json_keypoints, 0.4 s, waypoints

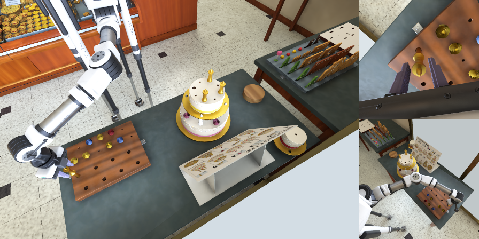R 624 -529 121, 0 1 -100, -71 70 1, 36. Base. Camera 1110 -323 825, -42 35 -84, 68 73 -3
{"arm": {"points": [623.6, -530.5, 241.3, 643.6, -548.5, 121.0, 603.6, -509.3, 121.5]}, "base": [0.0, 0.0, 0.000]}

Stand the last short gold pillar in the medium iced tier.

{"arm": {"points": [623.4, -529.9, 208.0, 638.5, -543.1, 87.9, 608.7, -513.9, 88.2]}, "base": [-0.1, 0.0, 0.000]}
